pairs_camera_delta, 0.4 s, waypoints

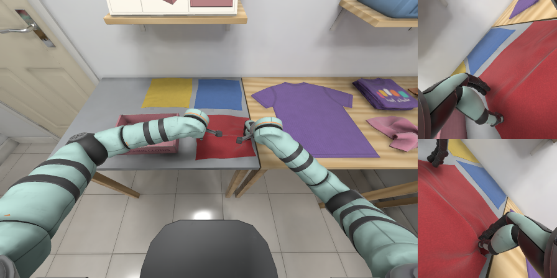R 163 -15 613, 0 51 86, 0 -86 51, 0, tips 13 31 104, 18 39 104, 4 37 105. L -31 -31 613, 0 54 84, 0 84 -54, 52, tips 13 -7 105, 18 -71 105, 4 -72 105. Base. Head 0 45. Camera 1280, 0 -54 -84

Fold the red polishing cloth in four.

R: position x=+1 y=+1 z=+2 rotation rx=+0.3 ry=-0.3 rz=-0.4 grip=+1 thumb thumb_x=+7 thumb_y=+40 thumb_z=-27 index index_x=-5 index_y=-27 index_z=-19 middle middle_x=+2 middle_y=-13 middle_z=-9 | L: position x=+0 y=+4 z=+7 grip=-1 thumb thumb_x=+0 thumb_y=+0 thumb_z=+1 index index_x=+1 index_y=+0 index_z=+0 middle middle_x=-1 middle_y=+0 middle_z=+0 | base forward=+0 left=-1 turn_left=+0.0
